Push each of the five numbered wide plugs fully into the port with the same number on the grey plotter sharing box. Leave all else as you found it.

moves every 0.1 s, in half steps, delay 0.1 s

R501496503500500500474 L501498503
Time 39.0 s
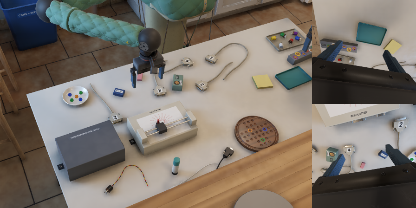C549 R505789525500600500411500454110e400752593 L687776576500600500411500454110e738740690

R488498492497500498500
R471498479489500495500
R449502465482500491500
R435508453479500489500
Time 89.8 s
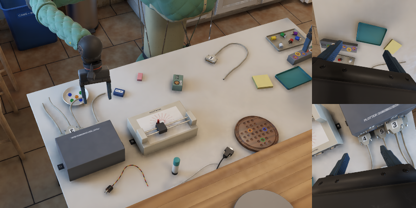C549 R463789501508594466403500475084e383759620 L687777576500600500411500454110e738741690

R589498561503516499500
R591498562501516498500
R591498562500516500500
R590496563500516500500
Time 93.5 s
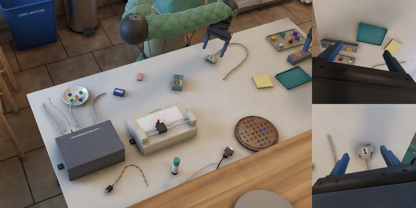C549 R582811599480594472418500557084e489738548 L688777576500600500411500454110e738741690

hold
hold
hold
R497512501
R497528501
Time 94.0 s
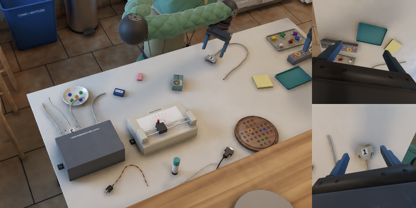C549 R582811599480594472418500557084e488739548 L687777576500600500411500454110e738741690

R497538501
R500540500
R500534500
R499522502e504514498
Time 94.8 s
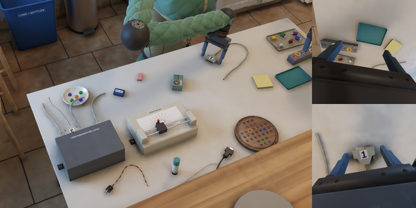C549 R582822599480594472418500557084e490745547 L687777576500600500411500454110e738741690

R497498501500500500460
R497498501498500499460
R497498501499500497460
R499498502501500498490
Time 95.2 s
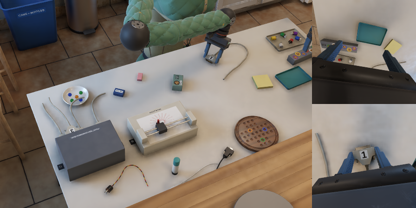C549 R582822598480594472418500557054e490745547 L687777576500600500411500454110e738741690

R499498502500500500490
R499498502500500500490
hold
hold
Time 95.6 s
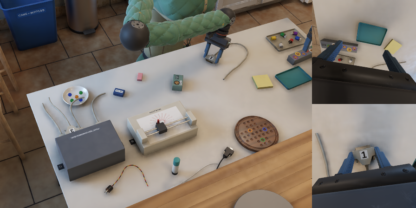C549 R582822599481594472418500557054e490745547 L687777576500600500411500454110e738741690

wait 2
R497466501
R497430501500498500500
R499398502500496500500e485442509
R499382502500496500500e484432514
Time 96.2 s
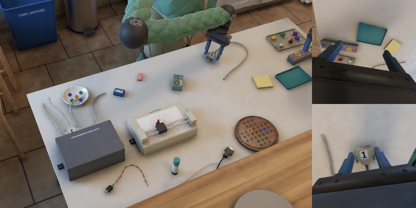C549 R581813598481594472418500557054e488737548 L687777576500600500411500454110e738741690

R500370500500494500500e482430517
R497370501500494500500e480432520
R497374501500496500500
R495374497500496500500
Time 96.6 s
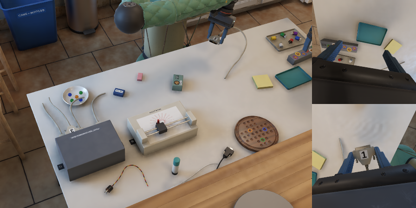C549 R581786598482594471415500553054e483721552 L687777576500600500411500454110e738741690

R483376489500492500500
R465384480499490502500
R443400463499486502500
R423424450500484500500e387504531
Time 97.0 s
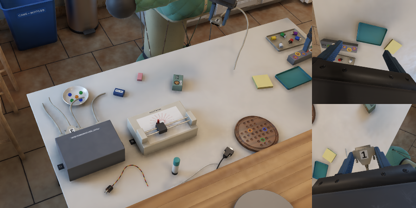C549 R577760595484594470412500547054e470712558 L687777576500600500411500454110e738741690

R404454438500484500500e357490555
R396478432500482500500e348496568
R396498432500482500500e362538558 Le497498493
R399512432500482500500e376570548
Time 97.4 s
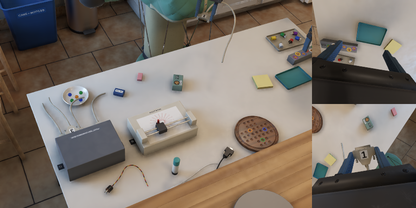C549 R557752581488594468406500535054e438714571 L687776576500600500411500454110e738741690

R397516431499482502500e384578551
R395516430497484501500e391580558
R398516434497484501500e400580562
R399516435500484500500e410574565
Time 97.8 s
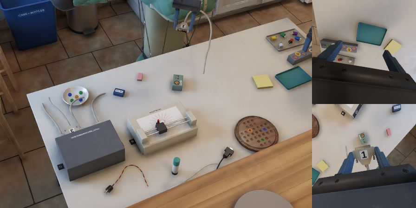C549 R534756566493594467403500523054e413731584 L687777576500600500411500454110e737740690

R396514432500482500500
R398514434499482502500
R407514437499484502500
R416512443499486502500
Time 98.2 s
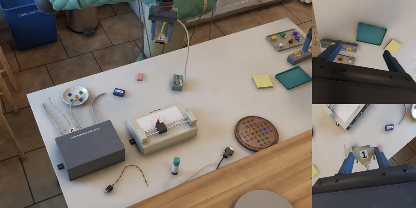C549 R512760551497594467400500509054e396746600 L687776576500600500411500454110e737740690

R412510441497486501500
R404512438498484499500
R401514436500484500500
R398516434499482502500
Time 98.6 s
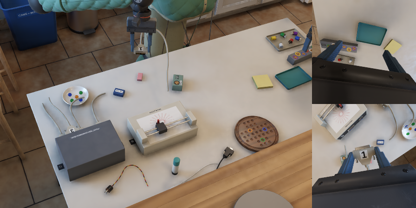C549 R492763537501594466400501498054e386755614 L687777576500600500411500454110e737740690

R400514433499482502500
R402512434500484500500
R402514434498484499500e488520526
R399518432497482501500e491518521
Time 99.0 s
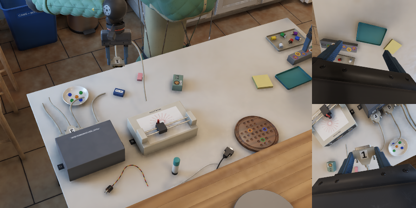C549 R470767522505594467401500485054e381761623 L687777576500600500411500454110e737740690

R404524431499482502500e498514511
R409530427499482502500
R421548427499480502500
R440568430500480500500
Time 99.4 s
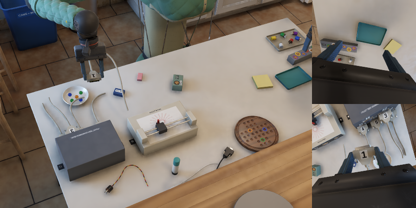C549 R449774506510594468404500471054e380763626 L687776576500600500411500454110e738740690

R474584438498482499500
R506600447497484501500
R524598459497488501500
R529586466500492500500
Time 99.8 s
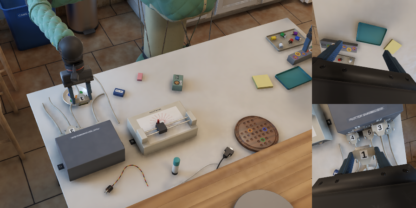C549 R444795493514594469409500458054e381761622 L687777576500600500411500454110e738740690

R524568475500494500500
R518548480
R510530488
R509516494
